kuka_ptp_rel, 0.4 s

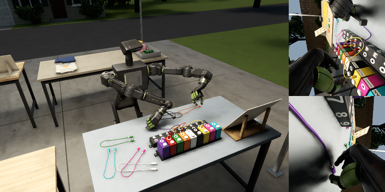R joints 89 -18 -118 46 76 -115 82, 491 -33 17, -44 -56 -70, 78 -63 1, 13, tips 15 27 125, 15 67 125, 6 44 74, -10 40 66, -22 39 60. L joints 91 50 -72 62 123 -68 -109, 647 290 219, 70 -14 -70, 20 98 0, 13, tips 16 -27 124, 15 -67 125, 6 -43 74, -10 -40 66, -21 -39 59. Torso joints 356. Base. Camera 1576 -479 935, -81 32 -49, 39 92 -4

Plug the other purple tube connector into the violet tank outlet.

R: PTP_REL {A1 -0.59, A2 0.05, A3 0.13, A4 -0.15, A5 -0.54, A6 0.11, A7 0.10}
R: GRIP(12.6)
L: PTP_REL {A1 0.05, A2 -0.06, A3 0.00, A4 -0.10, A5 -0.01, A6 -0.06, A7 0.00}
L: GRIP(12.6)
